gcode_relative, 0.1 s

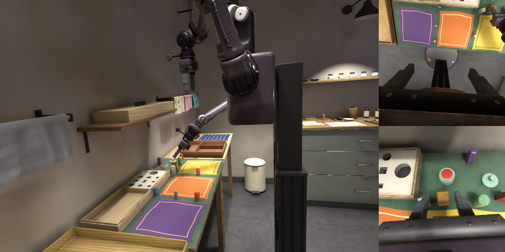R 520 -287 108, 64 7 -76, 11 -99 0, 50. L 308 19 527, 0 0 -100, 0 -100 0, 110. Base. Camera 38 978 519, 28 -95 -17, -96 -27 -7

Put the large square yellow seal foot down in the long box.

T1 G91 G1 X3.2 Y0.4 Z-1.8 A-0.1 B-0.1 C0.4 S49.7
